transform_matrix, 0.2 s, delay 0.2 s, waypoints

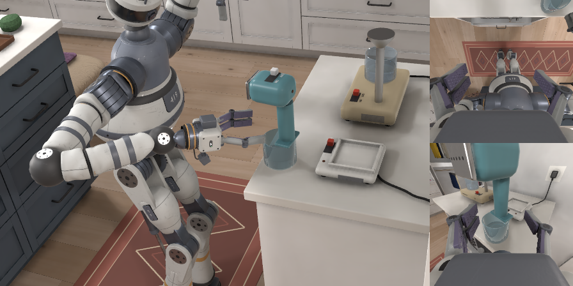R 417 -205 1036, 78 61 -14, 62 -79 0, 90. L 272 70 1217, 0 0 -100, 0 -100 0, 120. Camera 933 -1403 1944, -38 72 -58, 91 39 -12
right matrix: 0.111 0.615 0.781 0.417 0.085 -0.788 0.609 -0.205 0.990 -0.001 -0.140 1.036; gripper: 0.090
left matrix: 1.000 0.000 0.002 0.272 0.000 -1.000 0.000 0.070 0.002 0.000 -1.000 1.217; gripper: 0.120

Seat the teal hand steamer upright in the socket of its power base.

right matrix: 0.111 0.616 0.780 0.464 0.087 -0.788 0.610 -0.168 0.990 0.000 -0.141 1.028; gripper: 0.072
left matrix: 1.000 0.000 0.002 0.272 0.000 -1.000 -0.001 0.070 0.002 0.001 -1.000 1.217
